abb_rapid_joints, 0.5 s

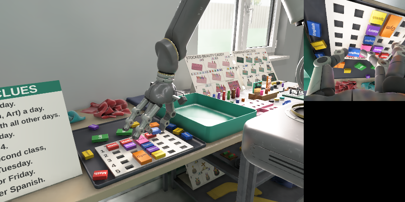R joints -14 20 2 128 6 25 -95, 494 151 71, 14 14 -98, -7 99 13, 34, tips 0 -30 176, 30 111 168, 0 27 178, -30 110 167. Torso joints 722. Base. Camera -83 562 387, 79 -54 -29, -57 -82 -3
MoveAbsJ [-14.2,20.2,2.0,128.3,6.0,25.3,-95.3], vmax, fine, tool0;
g_MoveTo 34.2;
Set_thumb [0.0,-30.1,176.0];
Set_index [30.3,110.6,167.6];
Set_middle [0.0,27.4,178.1];
Set_ring [-30.3,109.8,167.5];
Set_torso [721.8];
Set_base [0.0,0.0,0.0];

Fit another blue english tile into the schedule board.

MoveAbsJ [-13.3,23.0,3.0,128.7,7.6,21.5,-95.2], vmax, fine, tool0;
g_MoveTo 19.3;
Set_thumb [0.0,-27.2,175.4];
Set_index [30.3,110.3,167.8];
Set_middle [0.0,22.1,176.8];
Set_ring [-30.3,109.9,167.4];
Set_base [-0.1,0.0,0.0];
